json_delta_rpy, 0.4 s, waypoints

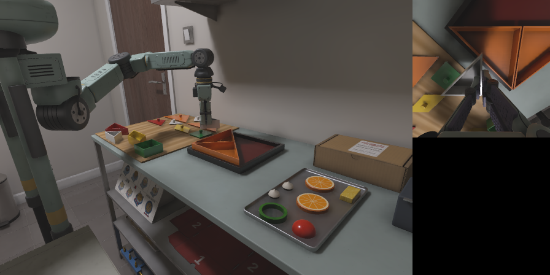R 687 -178 108, -1 1 -100, -77 -64 0, 3. Base. Camera -12 -836 369, 68 65 -33, 67 -74 -6

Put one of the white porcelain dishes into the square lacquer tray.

{"arm": {"position": {"x": 22.1, "y": -163.8, "z": -9.2}, "rotation": {"roll": -0.3, "pitch": -0.4, "yaw": 0.5}, "grip": 0.00}}
